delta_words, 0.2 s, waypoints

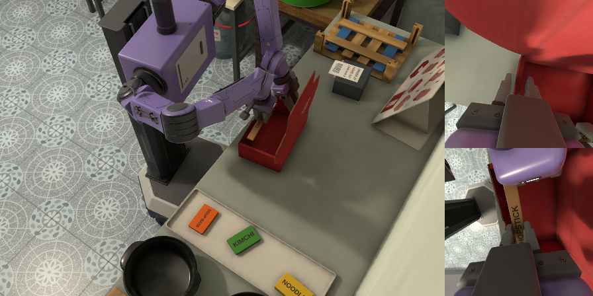R 65 1271 977, 6 99 12, 88 0 -47, 23. L 184 1309 1057, 36 91 -19, -46 0 -89, 32. Base. Camera 1387, -5 83 56, 100 6 0

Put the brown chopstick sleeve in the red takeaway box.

R down 5 tipaway 0 close 1 L right 0 B500500500
